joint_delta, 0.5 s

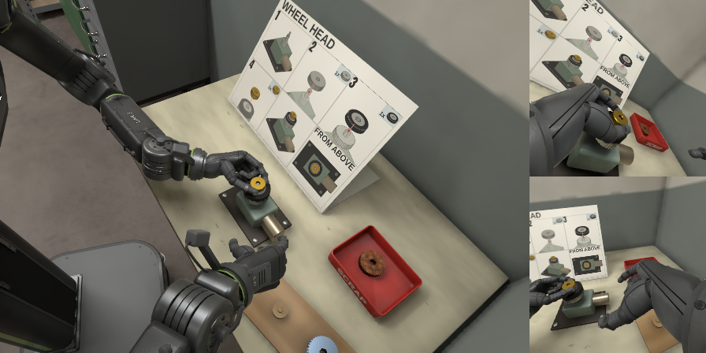R joints 18 67 -38 126 45 -35 80, 465 -169 943, 9 70 -71, 99 -13 0, 45, tips 12 -1 105, 13 79 105, 5 36 62, -9 34 55, -18 33 50. L joints 19 23 -62 107 -47 -48 159, 501 -41 908, 56 -81 -18, -82 -57 0, 11, tips 14 -22 104, 13 -54 104, 5 -38 57, -8 -35 51, -17 -33 47. Torso joints 741. Base. Camera 374 -377 1458, 21 53 -82, 96 -25 9

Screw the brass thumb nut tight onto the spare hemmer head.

R501499499498502500498500i500500500m500500500r500500499l500500500 L557586523462692819401489t507453468i511545466m500500497r500499498l500499497 B500500500
